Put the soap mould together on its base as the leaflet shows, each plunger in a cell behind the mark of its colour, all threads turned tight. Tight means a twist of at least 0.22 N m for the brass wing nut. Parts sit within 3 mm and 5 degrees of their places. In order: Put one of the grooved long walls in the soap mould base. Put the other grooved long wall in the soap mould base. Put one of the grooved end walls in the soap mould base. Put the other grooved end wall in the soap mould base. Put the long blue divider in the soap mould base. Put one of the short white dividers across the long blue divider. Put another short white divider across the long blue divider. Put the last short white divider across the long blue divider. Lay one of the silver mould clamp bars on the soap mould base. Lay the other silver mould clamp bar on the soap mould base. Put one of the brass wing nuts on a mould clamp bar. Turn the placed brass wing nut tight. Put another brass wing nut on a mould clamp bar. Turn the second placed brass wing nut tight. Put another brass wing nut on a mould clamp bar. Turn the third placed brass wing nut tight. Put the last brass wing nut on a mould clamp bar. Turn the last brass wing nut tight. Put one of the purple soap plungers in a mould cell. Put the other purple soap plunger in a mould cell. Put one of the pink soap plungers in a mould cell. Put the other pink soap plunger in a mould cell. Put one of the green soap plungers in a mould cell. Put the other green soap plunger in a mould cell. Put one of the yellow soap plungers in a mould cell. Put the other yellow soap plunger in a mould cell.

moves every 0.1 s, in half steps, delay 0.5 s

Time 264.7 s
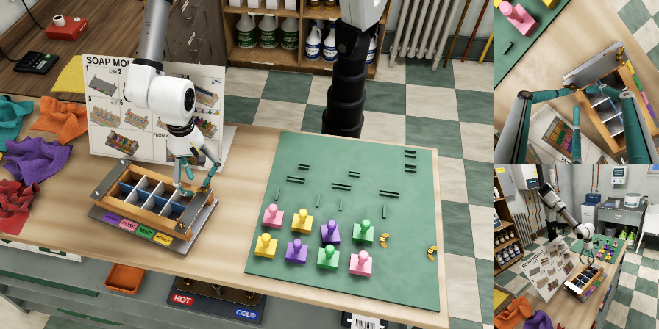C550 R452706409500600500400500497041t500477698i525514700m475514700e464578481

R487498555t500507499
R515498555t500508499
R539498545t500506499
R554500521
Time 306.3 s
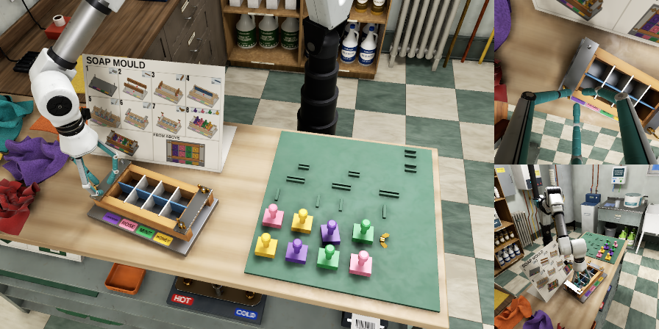C550 R392701410499600499589501455027t500482699i516510699m479511700e450578464

R662496468501412498500
R663496466501412498500
R663496466500412500500
R662496468500412500500
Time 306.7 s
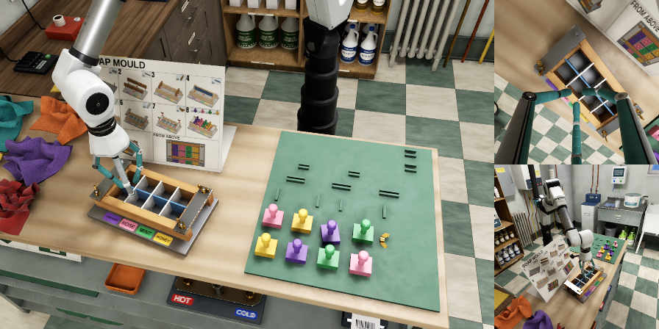C550 R414698405499600500600501495025t500482700i516510699m484509700e455569466

R662496468500412500500
R662496468501412498500
R662496468501412498500
R662496468501412498500
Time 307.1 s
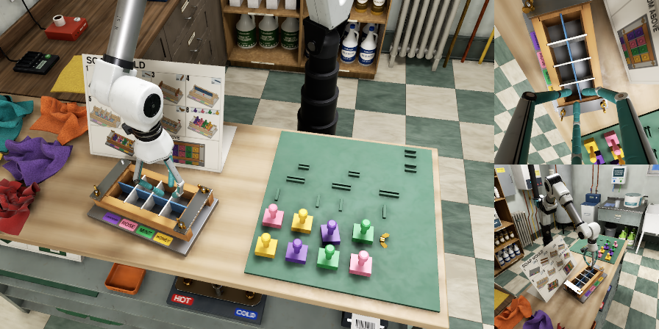C550 R439698399499600500591501542025t500482700i516510699m484509700e460564465

R662496468501412498500
R661498470501412498500
R661498470501412498500
R661496470499412497500
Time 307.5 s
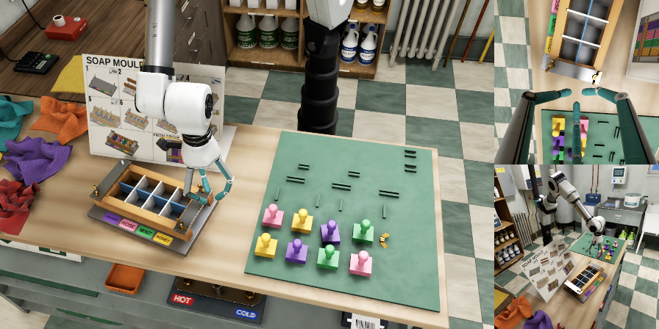C550 R465698394499600500561501579025t500482700i516510699m484509700e465562461

R661496470499412497500
R660496469499412497500
R660496469498412499500
R661496470500412500500
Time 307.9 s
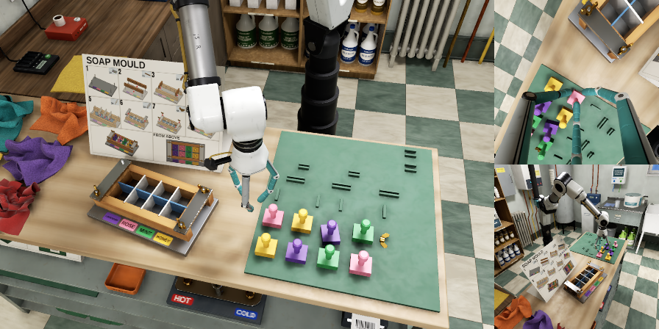C550 R490698388499600500516500599025t500482700i516510699m484509700e470564454

R661496470498412499500e582540433
R661496470499412497500e591538437
R657498470499414497500
R645506473499422497500
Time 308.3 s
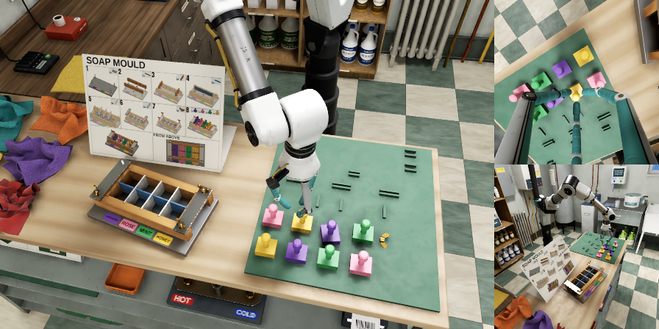C550 R516698382500600500468500595025t500482700i516510699m484509700e477569445

R627516479501432498500
R599532484501448498500
R570546489499462497500
R541560496499476497500
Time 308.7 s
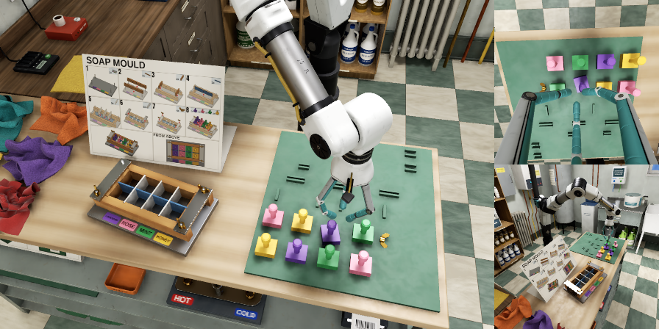C550 R541698377499600500427499569025t500482700i516510699m484509700e490574435

R520568500
R507568503
R501560503
R501544503
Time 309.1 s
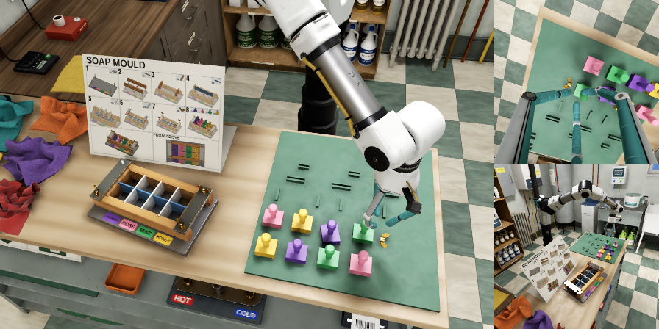C550 R561701373499600501408499538025t500482700i516510699m484509700e505580427

R501530503
R500516504
hold
hold
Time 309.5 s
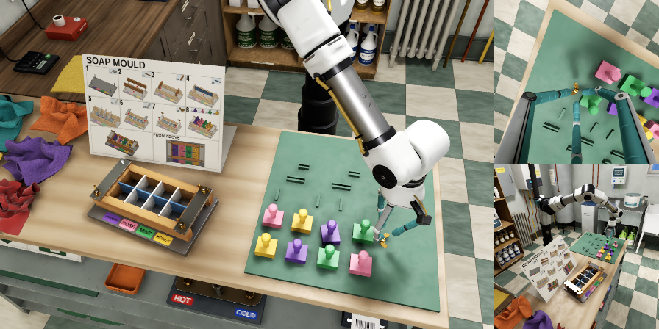C550 R565712372500600500405500531025t500482700i516510699m484509700e511586423

hold
hold
R499498506500502500500
R498500510500504500500
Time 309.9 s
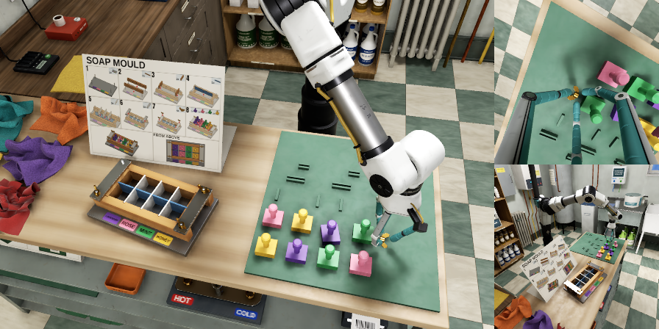C550 R565717372500600500405500531025t500482700i516510699m484509700e512590422

R499504513500506500500
R499510513500506500500
R498518510
R499522508
R498520504
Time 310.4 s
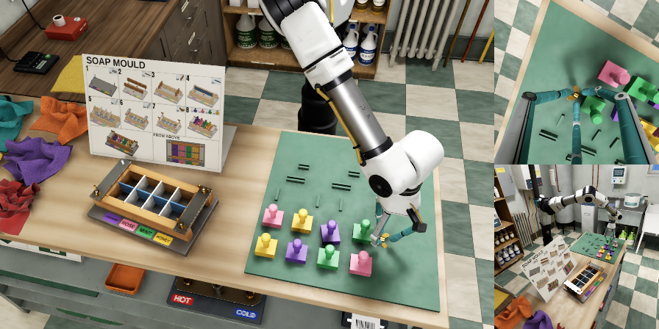C550 R565718372500600500405500531025t500482700i516510699m484509700e512590422

R501512503
R501506503
hold
hold
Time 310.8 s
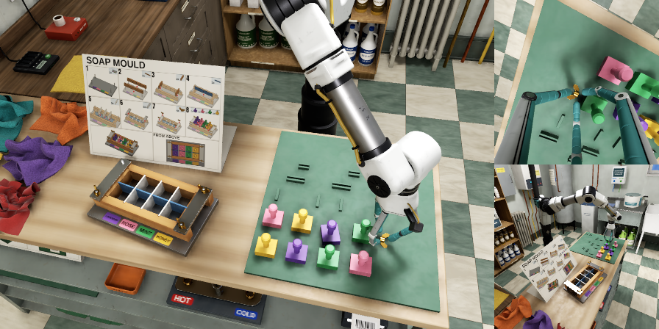C550 R564720373500600500406500534025t500482700i516510699m484509700e512590422

hold
Rt500507500i493496500m507496500
hold
Rt500508500
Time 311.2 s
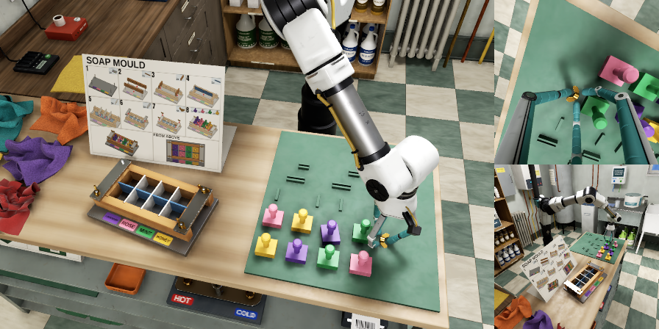C550 R564722373500600500406500534025t500482700i516510699m484509700e513592421

hold
Rt500506499i497498500m503498499
Rt500508498i496496500m504497498
Rt500509497i494495499m505496497
Ri493494498m505495497
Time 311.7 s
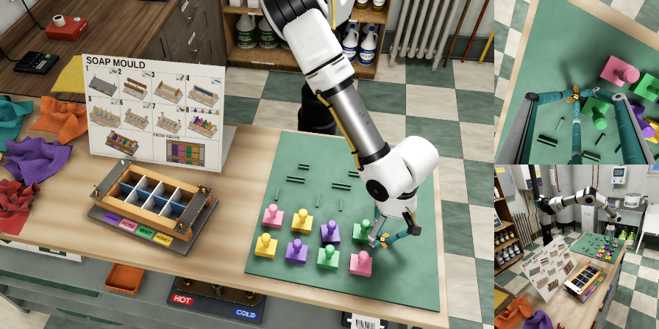C550 R564722373500600500406500534013t500487700i511507699m489506700e513592421

Rt500508496i493493496m506493496
Rm507492496
hold
hold
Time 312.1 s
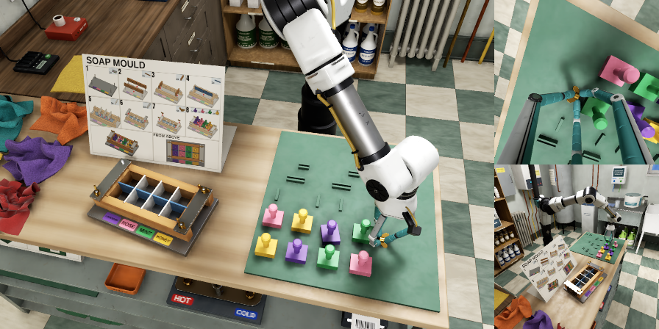C550 R564722373500600500406500534010t500491700i511507701m490507700e513592421

hold
R500492504
R501484503
R511478496
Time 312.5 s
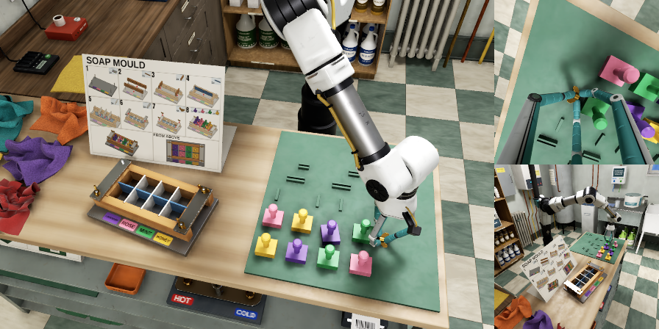C550 R564722373500600500406500534009t500491699i510506700m490506699e513592421

R523474488
R535484480
R541496476
R533508479
R523514488
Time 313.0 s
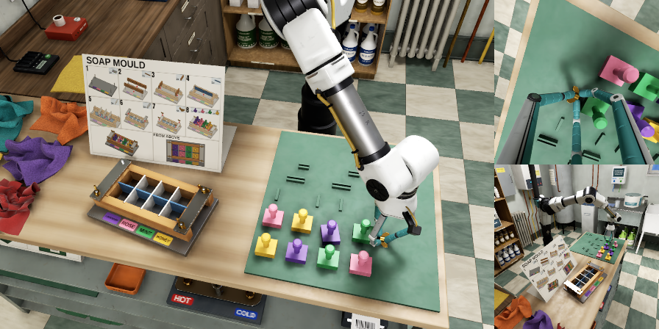C550 R564722373500600500406500534009t500491699i510506700m490506699e513592421

R511514496498500499500
hold
R502502501
hold
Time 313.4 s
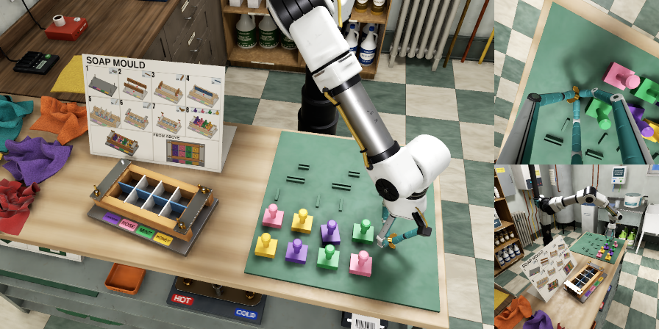C550 R569720371500600500406500534009t500491699i510506700m490506699e516592421

hold
hold
Rt500500501i499499500m501500501
Rt500500501i499500500m501500500
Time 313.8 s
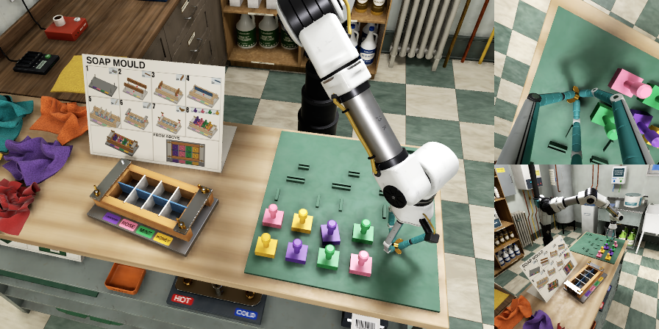C550 R571722369500600500406500534009t500491699i510506700m490506699e520595420

Rt500500499i501500500m500500499
Rt500500499i501500500m499500499
R498498504t500499499i502501499m498500499
R496498505t500498500m498501500
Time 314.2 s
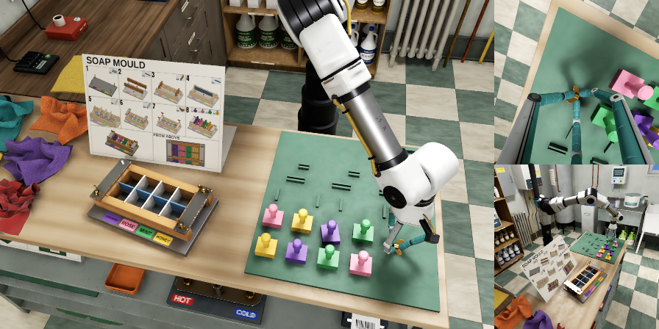C550 R572722368500600500406500534009t500491699i510506700m490506699e520595420

R491498507t500494500i505503500m495503500
R484496511t500494500i504502500
R479494513m498501501
R477492512
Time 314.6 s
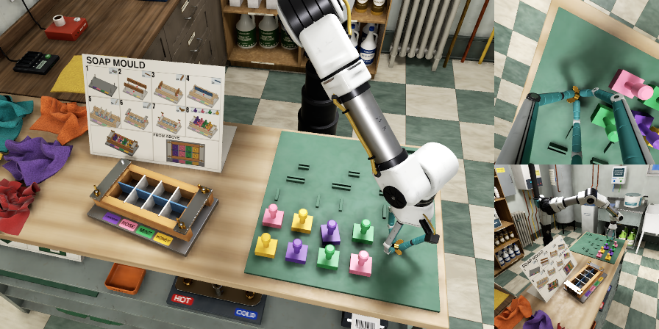C550 R572722368500600500406500534013t500489699i512507700m488507699e520595420

R477488512t500499500
R478488510
R480484511
R483480510
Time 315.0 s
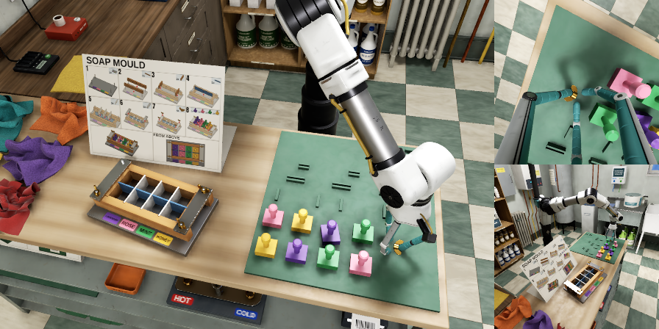C550 R570722369500600500406500534024t500483699i516509700m483510699e519595420

R491476507
R498472504
R511476500
R517484496
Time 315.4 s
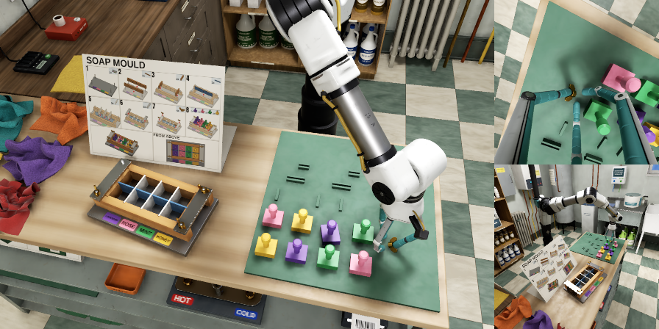C550 R567721370501600500406501534025t500481699i516510700m484509700e515593421

R517490496
hold
hold
hold
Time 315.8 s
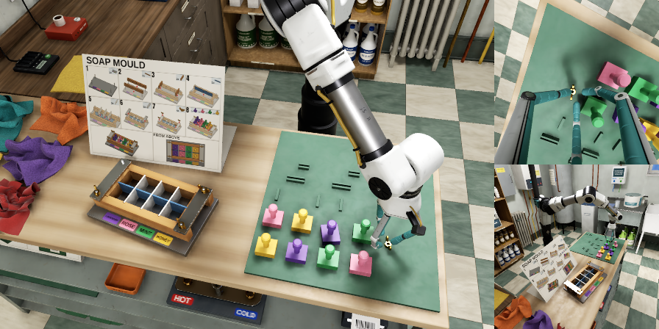C550 R565718371501600500406501534025t500481699i516510700m484509700e513591421

R500498504
hold
R500498504500498500500
R501496503500488500500
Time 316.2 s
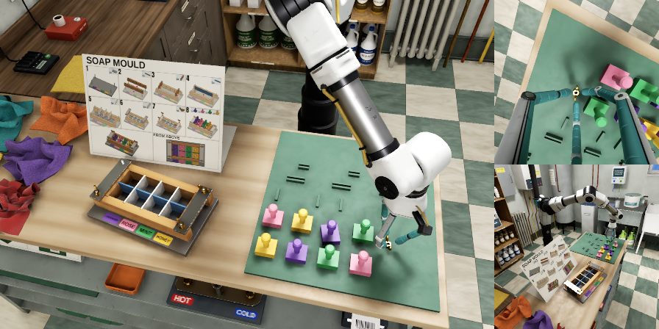C550 R567717370500600500406500534025t500481699i516510700m484509700e514591421

R501496503500474500500
R501500503500458500500
R500504504500448500500
R500512504499452502500
R499518502499466502500
R501522503500480500500
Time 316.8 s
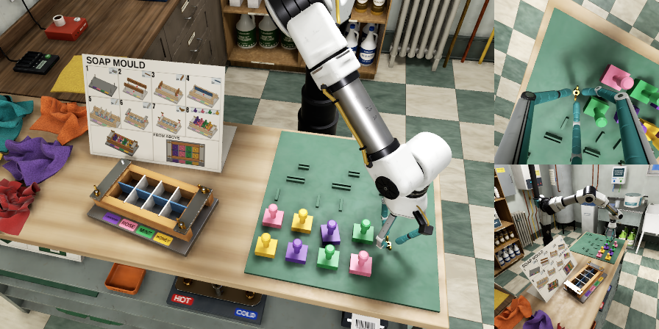C550 R567717370500600500405500531025t500481699i516510700m484509700e515591421

R501522503
R498518504
R498512504
hold
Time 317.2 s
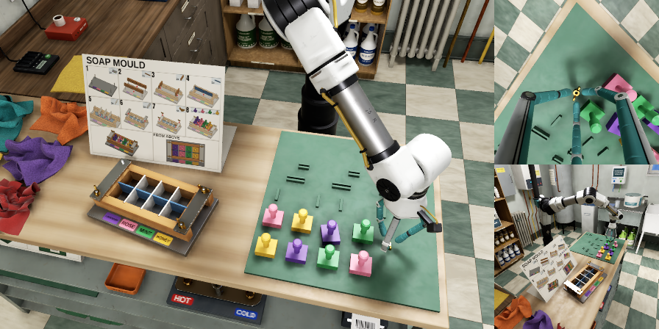C550 R567718370500600500400500506025t500481699i516510700m484509700e514593421

R501502503
hold
hold
hold
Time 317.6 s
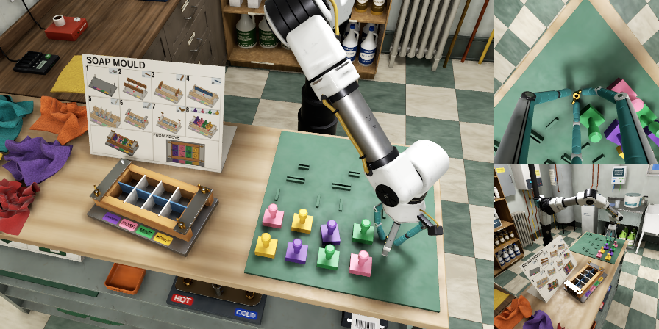C550 R567722370500600500400500500025t500481699i516510700m484509700e514596420

Rt500507500i495497501m507496500
Rm506497501
Rt500506500i495497501
Rt500504500i494496501
Rt500505500i493495500
Rt500507499i492494498
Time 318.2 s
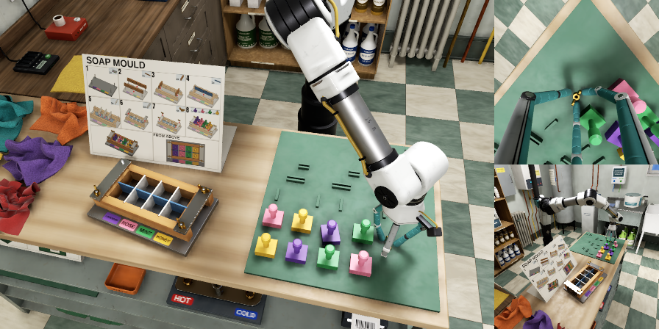C550 R567723370500600500400500500025t500481699i516510700m484509700e515596420

R499500506500500500500t500507499i489491496
Rt500507498i490491496
Rt500507497i491492496
hold
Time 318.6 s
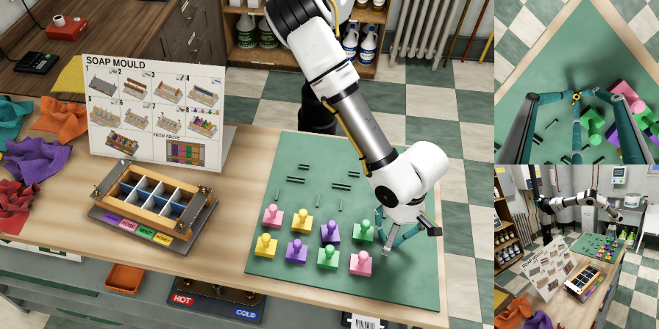C550 R568723370500600500400500500014t500487700i512508701m488508701e515596420

hold
hold
R498492504
R498484504
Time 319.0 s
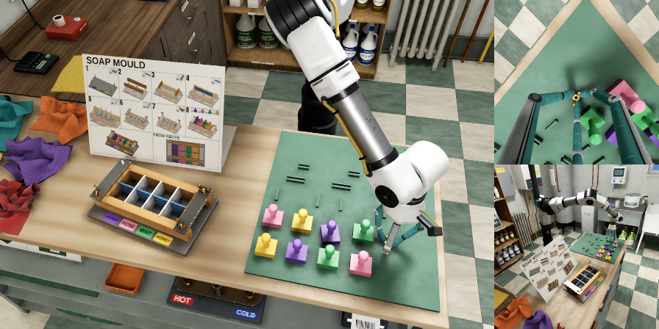C550 R568723370500600500400500500011t500489701i508505701m489509701e515596420

R499466502
R501448503t500500499i500499498
R500430504t500499499i501500498
R500416504i502500498
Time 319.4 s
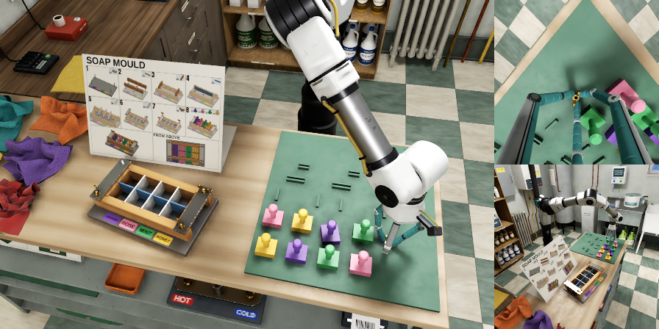C550 R568723370500600500400500500010t500489700i508505701m489509701e514596420

R498410504t500502499i500498498
R495408507t500504500i498497499
R479416513500504500500t500506500i496497500
R456426520500506500500
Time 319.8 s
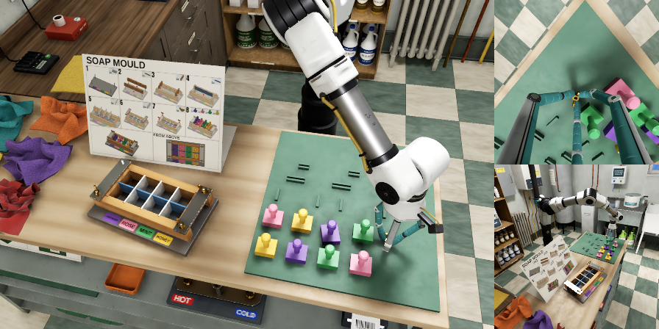C550 R567719370500600500400500500011t500489700i508505700m487509702e513594421

R424446530499510502500
R397462542501514503500t500501499i499499500
R372478553502518501500t500501498i498498500
R356488560502520501500i497497500
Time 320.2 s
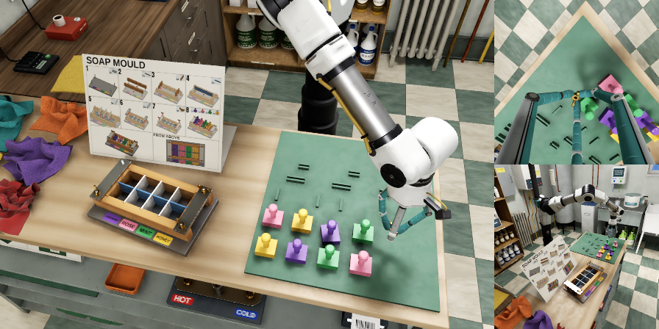C550 R567706370500600500400500500012t500488699i509505698m488508701e510587423

R346496564500520500500t500503498i496496499
R345498566502520501500t500504498
R346500568502522501500t500505499i495496498e378502580
R346500568501522503500e399486587
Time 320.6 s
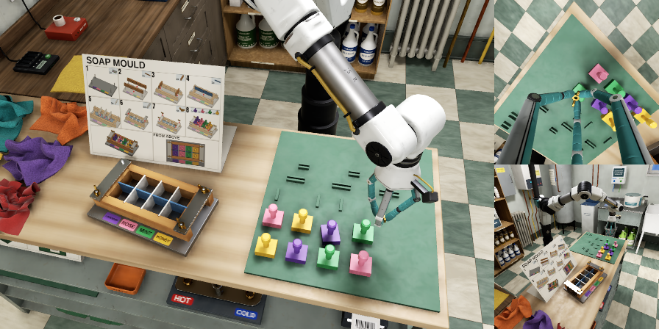C550 R557696374500600499400500505012t500488700i508505700m488509702e499581428

R344500567501522503500e419470591
R342498567501522503500e431464594
R340498568502522501500e440462594
R340498568502522501500e446466594
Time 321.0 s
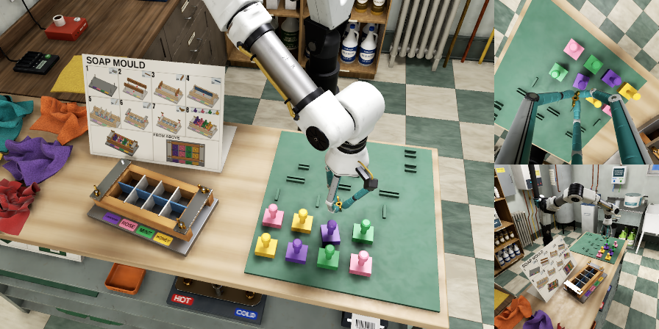C550 R534695382501600499401501516011t500488699i508504700m487508702e475580438

R340498566502522501500
R340498566502522501500
R340498566502522501500
R340498566501522503500
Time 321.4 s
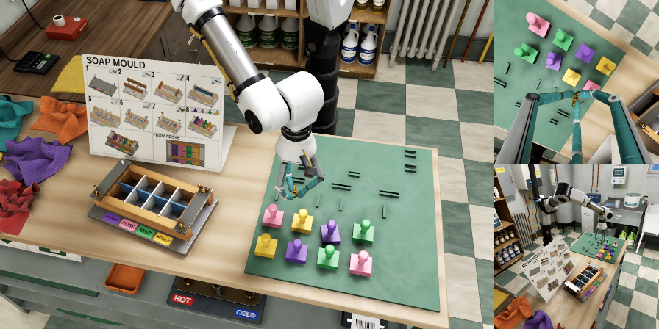C550 R509695392501600499404501528011t500488699i508504700m487508702e461576454

R341498564499522502500
R341498564499522502500
R341498564500522500500
R340498566502522501500
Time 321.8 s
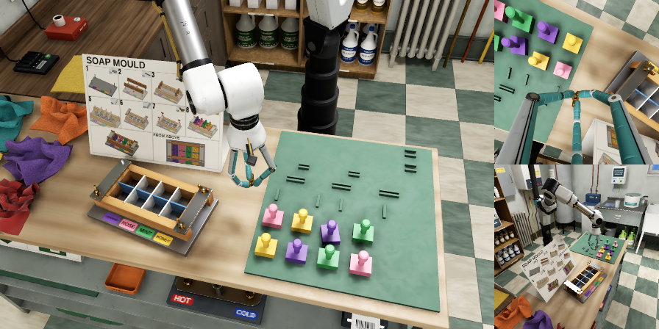C550 R484695403501600500408501539011t500488699i508504700m487508702e452569470

R341498564502522501500
R343498565501520503500
R343498565499520502500
R344498563499522502500
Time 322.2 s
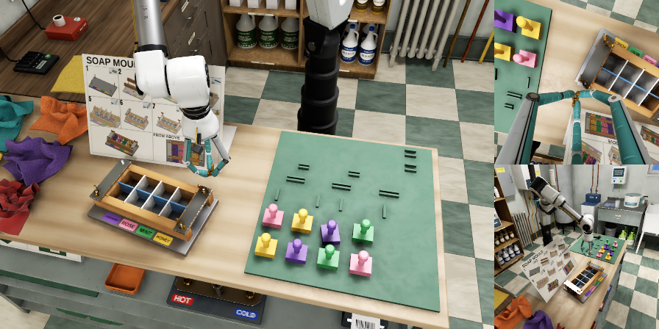C550 R458695412500600500413501550011t500488699i508504700m487508702e446568484

R352502560499520502500
R365508555502518501500
R389516545501516503500
R417522536501512503500
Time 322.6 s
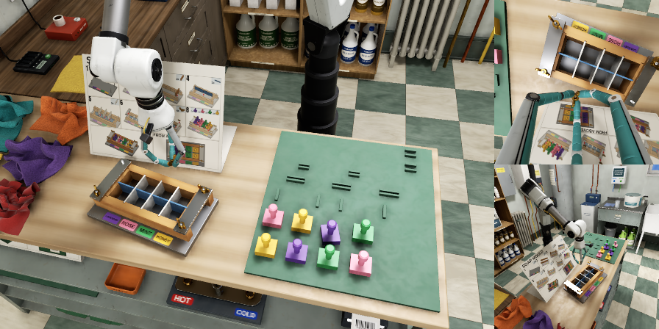C550 R433695422501600500420501560011t500488699i508504700m487508702e441570496

R448526523501508503500
R473526512
R489522504
R499516502
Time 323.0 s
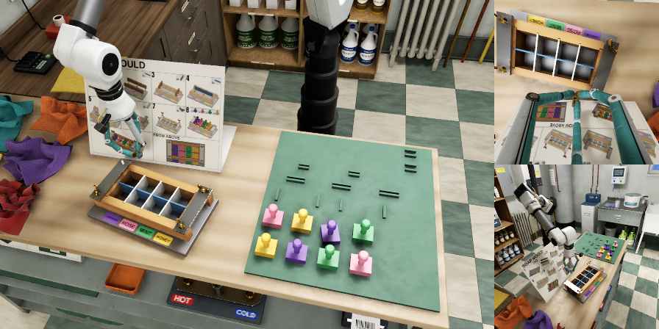C550 R408696432501600500427501568011t500488699i508504700m487508702e437575505

R502508501
hold
R504500502
hold
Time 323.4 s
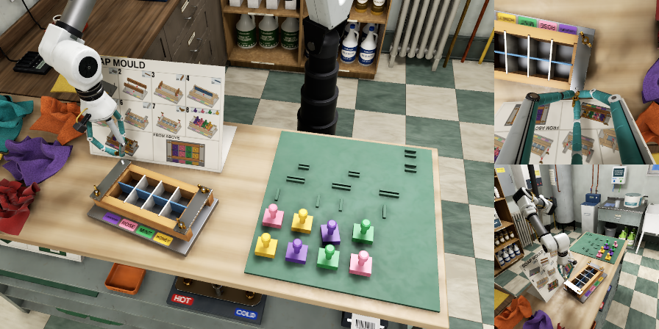C550 R397700437500600500431500572011t500488699i508504700m487508702e435580506

hold
hold
hold
hold
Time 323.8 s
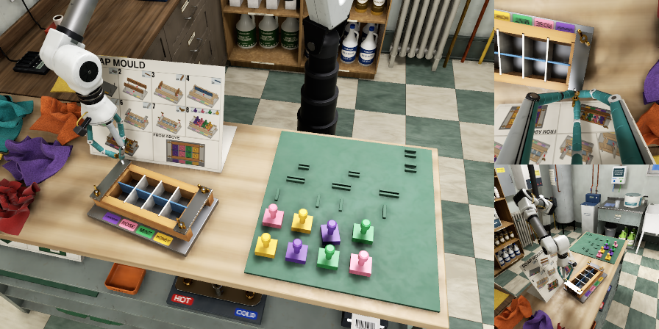C550 R396703437500600500431500572011t500488699i508504700m487508702e434581505

R504496500
R505496498
R506498496498500499500
R505498498
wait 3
R503498499
R502500496
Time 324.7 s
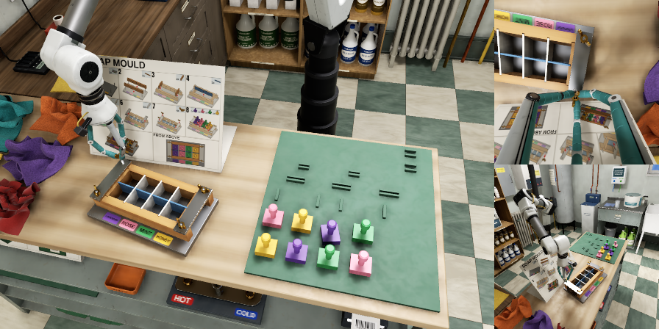C550 R397703436500600500431500572011t500488699i508504700m487508702e434581505

R502502494
R502502494
R502500496
hold
hold
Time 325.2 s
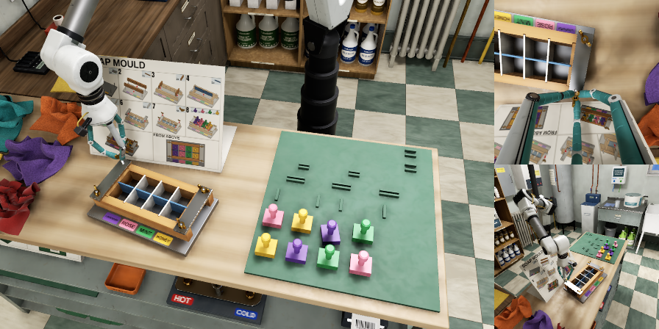C550 R397703436500600499431501572011t500488699i508504700m487508702e434582505

hold
R504498500
R504500500
R503504499
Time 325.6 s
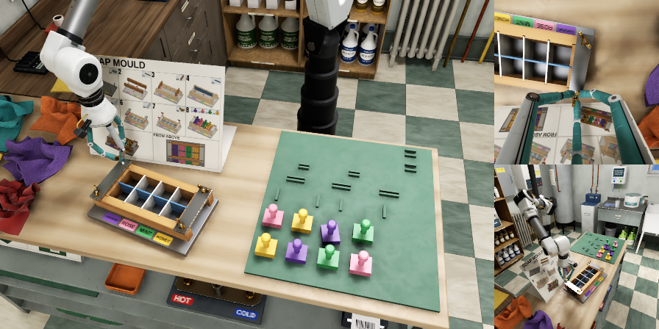C550 R396704435500600499431501572011t500488699i508504700m487508702e434582505

R502508501
R502510501
R504510502
R504510500
R504512500
R504512500
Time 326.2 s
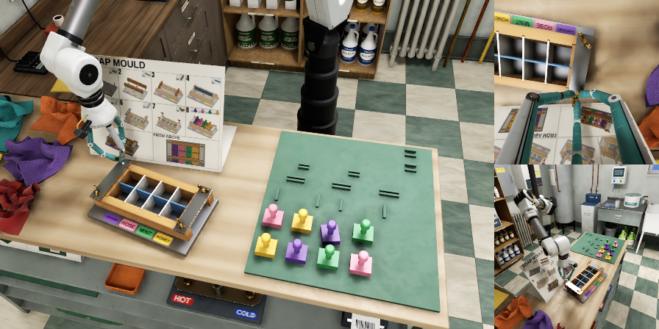C550 R396704435500600499431501572011t500488699i508504700m487508702e433583504

R502510501
R504508502
R504496500
R504496502
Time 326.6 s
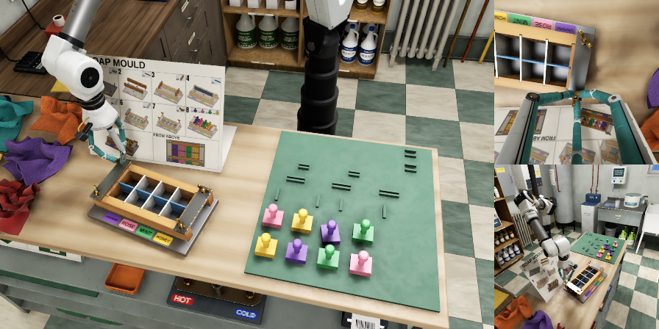C550 R396706435500600499431501572011t500488699i508504700m487508702e433584504

Rt500501500i500500499
R504496502t500502501i501500499
Rt500503501i500500498
Rt500505500
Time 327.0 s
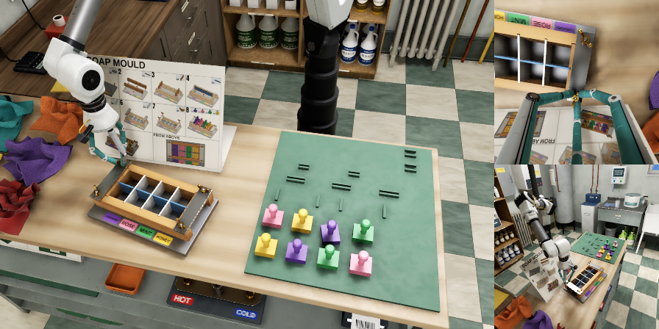C550 R396708435500600499431501573010t500488699i507504700m488508701e433585503

Ri498498499
Rt500501499i499499500m501499499
Rt500499500i500500501m499500500
Rt500498500i501501501
Rt500498500i502501500m498501500
Rt500497500i503501500m497501500
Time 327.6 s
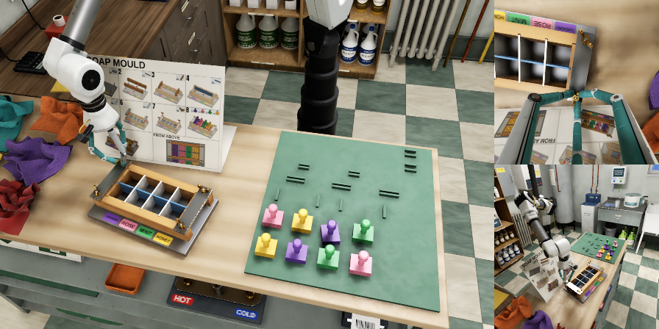C550 R396707435500600499431501572012t500488701i509505699m488509701e433585503

R504496502t500495500i504502500m496502500
R504490502t500495499i506503500m496501499
R504484502i504502500m498500499
R506474501t500499499m500499499
R506468501m501499499
R506466501t500501500
R506470501
